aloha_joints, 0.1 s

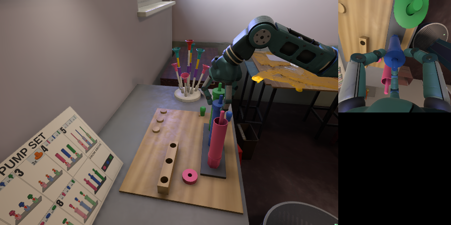R joints -19 27 84 -9 -72 -167, 573 148 221, 1 0 -100, -100 -9 -1, 49, tips 0 -32 153, 29 17 153, -28 16 153. Torso joints 840. Base. Camera 436 687 549, 44 -70 -56, -85 -53 -2
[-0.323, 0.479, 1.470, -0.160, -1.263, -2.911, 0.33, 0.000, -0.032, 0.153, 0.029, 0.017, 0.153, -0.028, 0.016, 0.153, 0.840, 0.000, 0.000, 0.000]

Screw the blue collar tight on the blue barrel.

[-0.370, 0.510, 1.414, -0.382, -1.338, -2.570, 0.22, 0.000, -0.030, 0.152, 0.028, 0.016, 0.152, -0.027, 0.015, 0.152, 0.840, 0.000, 0.000, 0.000]
